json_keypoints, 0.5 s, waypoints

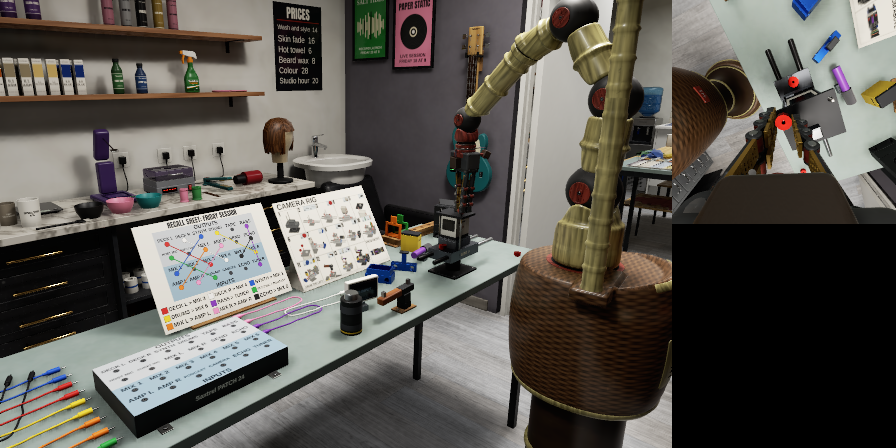R 445 -135 247, 0 0 -100, 90 -45 0, 23. Base. Camera -240 1340 629, 61 -74 -27, -77 -64 -1
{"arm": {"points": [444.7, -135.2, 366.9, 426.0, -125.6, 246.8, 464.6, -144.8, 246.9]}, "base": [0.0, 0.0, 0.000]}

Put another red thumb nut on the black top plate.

{"arm": {"points": [444.8, -135.8, 362.2, 431.1, -128.6, 242.2, 459.9, -142.9, 242.3]}, "base": [-0.1, -0.2, 0.000]}
